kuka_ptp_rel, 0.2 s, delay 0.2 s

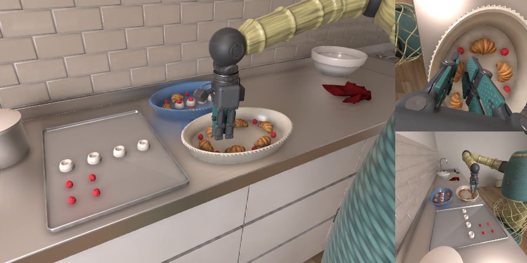R joints 113 40 71 125 102 78 16, 569 -70 88, 0 -2 -100, 91 -41 1, 17. Torso joints 609. Base. Camera 107 366 475, 68 -51 -53, -60 -80 1

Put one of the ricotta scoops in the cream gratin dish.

PTP_REL {A1 -0.75, A2 -5.16, A3 0.47, A4 -5.18, A5 0.92, A6 -0.33, A7 -0.15}
GRIP(0.2)
